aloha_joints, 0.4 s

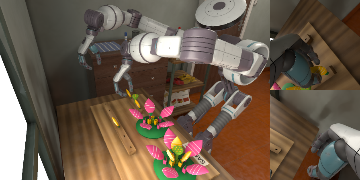R joints 152 48 -105 89 96 -82 41, 804 -274 245, -34 1 -94, 94 -3 -34, 40, tips 21 28 153, 33 88 154, 9 88 155. L joints 146 8 -108 99 90 -85 79, 653 -135 93, -32 29 -90, -94 4 35, 25, tips 22 -35 153, 34 -80 155, 9 -81 155. Torso joints 291. Base. Camera 1037 692 633, -40 -76 -50, -89 46 2
[2.552, 0.146, -1.879, 1.736, 1.566, -1.477, 1.375, 0.21, 0.022, -0.035, 0.153, 0.034, -0.080, 0.155, 0.009, -0.081, 0.155, 2.656, 0.841, -1.839, 1.556, 1.676, -1.439, 0.722, 0.33, 0.021, 0.028, 0.153, 0.033, 0.088, 0.154, 0.009, 0.088, 0.155, 0.291, 0.000, 0.000, 0.000]

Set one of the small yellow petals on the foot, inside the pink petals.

[2.544, 0.143, -1.890, 1.749, 1.555, -1.464, 1.394, 0.08, 0.022, -0.042, 0.153, 0.034, -0.070, 0.155, 0.009, -0.071, 0.155, 2.655, 0.841, -1.840, 1.556, 1.676, -1.439, 0.722, 0.34, 0.022, 0.027, 0.153, 0.033, 0.088, 0.154, 0.009, 0.088, 0.154, 0.292, 0.000, 0.000, 0.000]
